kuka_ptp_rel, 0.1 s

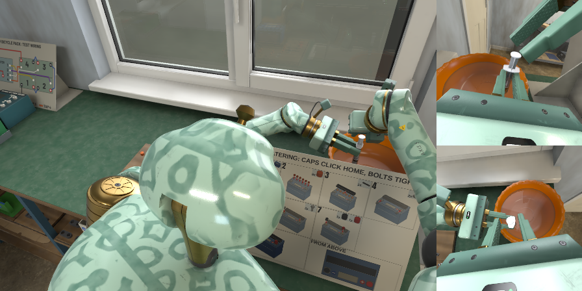R joints 102 5 -66 60 -142 86 -8, 724 32 226, 51 34 -79, 57 -82 1, 37. L joints 84 20 -61 49 -66 62 -93, 729 40 159, 26 -93 -25, -96 -27 0, 15. Torso joints 197. Base. Camera 21 -177 772, 50 57 -66, 71 -70 -8

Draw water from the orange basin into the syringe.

R: PTP_REL {A1 -0.38, A2 -0.03, A3 -0.12, A4 0.16, A5 -0.35, A6 -0.43, A7 0.57}
L: PTP_REL {A1 -0.01, A2 0.03, A3 0.01, A4 0.05, A5 0.00, A6 -0.02, A7 0.02}
L: GRIP(0.3)
